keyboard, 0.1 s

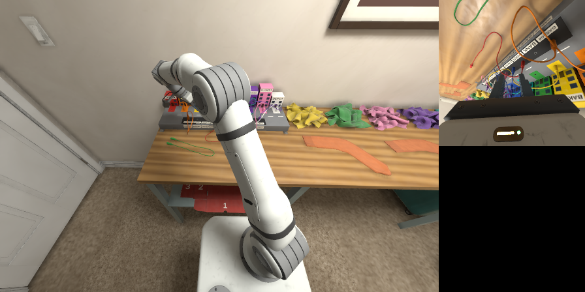R -99 430 611, 49 85 20, -65 19 74, 30. Base. Camera 578, 0 76 65, 100 0 0

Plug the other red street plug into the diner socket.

> d11 s4 k5 q5 l2
